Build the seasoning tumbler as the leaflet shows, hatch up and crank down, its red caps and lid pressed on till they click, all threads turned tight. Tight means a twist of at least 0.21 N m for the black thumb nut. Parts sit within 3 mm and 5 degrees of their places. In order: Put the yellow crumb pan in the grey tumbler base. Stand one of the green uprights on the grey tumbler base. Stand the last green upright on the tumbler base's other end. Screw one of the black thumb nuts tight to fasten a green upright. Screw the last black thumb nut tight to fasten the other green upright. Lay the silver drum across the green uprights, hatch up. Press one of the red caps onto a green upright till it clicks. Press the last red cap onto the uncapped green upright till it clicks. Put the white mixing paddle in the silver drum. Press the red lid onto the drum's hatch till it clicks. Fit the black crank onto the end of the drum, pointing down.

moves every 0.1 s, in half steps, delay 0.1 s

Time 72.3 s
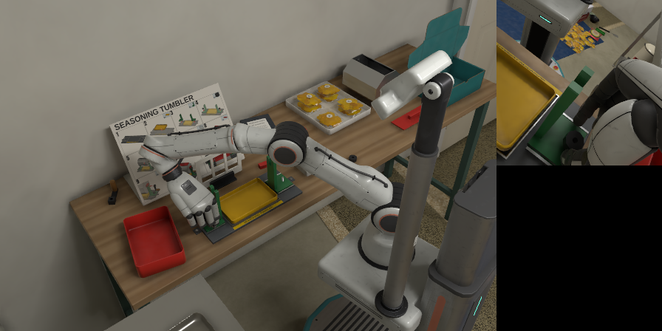C541 R449791528508599509571501429022t519534677i522593678m509562605r486557594l469556585e515707516

R467500528t503508499
R470502504t500501500
R476500485t499498500
R471500481i499494499
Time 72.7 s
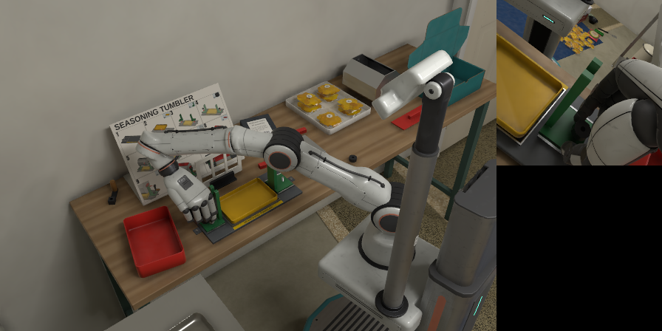C541 R445790531509599508570499429016t523542676i522599679m509562605r486557594l469556585e511715518

R482500484t499498500i499492498
R513498478i500491498
R537496471i501492498
R536496483i500498500
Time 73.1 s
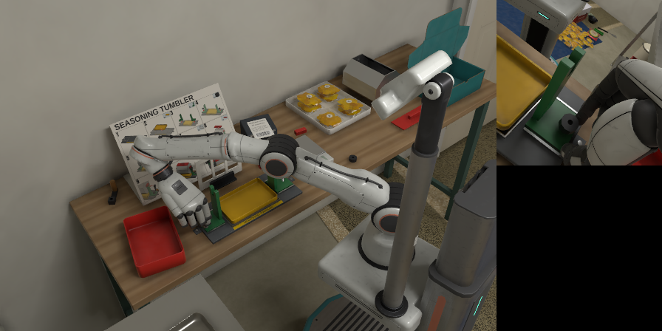C541 R443791526509599509570500429016t522540676i521592677m509562605r486557594l469556585e511712515

R525498509i500501501
R525500519i500503501
R529498519t504506499
R514498518t505508499
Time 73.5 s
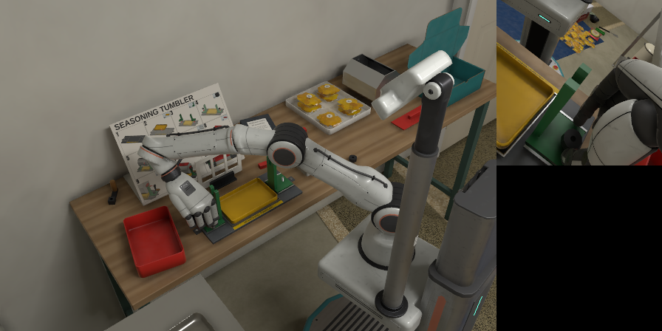C541 R448791527508599509571501429023t518533677i522593678m509562605r486557594l469556585e515706516

R494498519t505510499
R488500514t503508499
Rt500502500
R502498502t499498500
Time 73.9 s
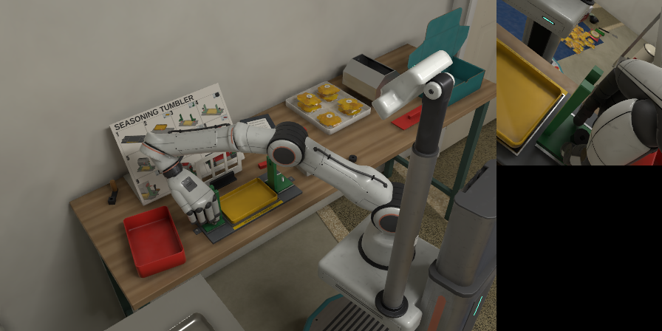C541 R448791530509599509570500429014t523543676i522593678m509562605r486557594l469556585e513710517

Rt498497500
R502498502
R493498509
R484498516
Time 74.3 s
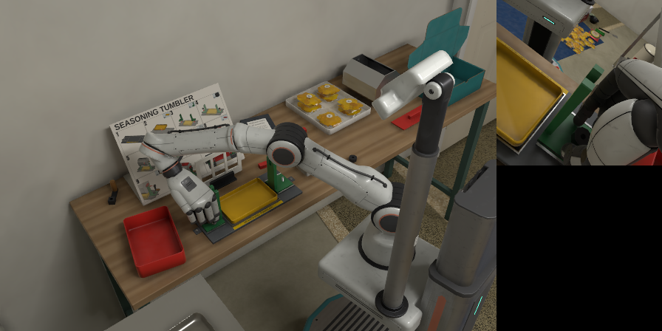C541 R448791530509599509570500429016t522540676i522593678m509562605r486557594l469556585e513710517

R480498504
R480498486
R475498479i499494499
R474500485i499491498
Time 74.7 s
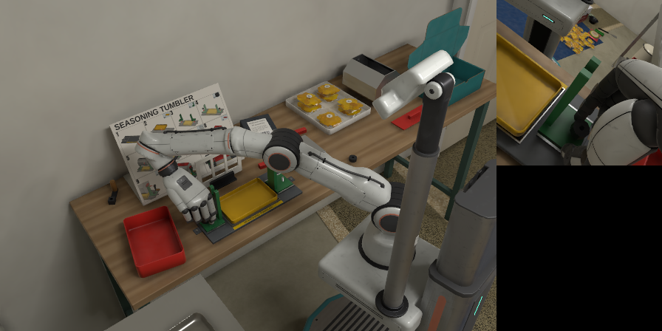C541 R443791530509599509570499429020t521540676i522601679m509562605r486557594l469556585e509718518

R494498483i500489498
R525496475i501489498
R541494473i501492499
R535496492i500500501
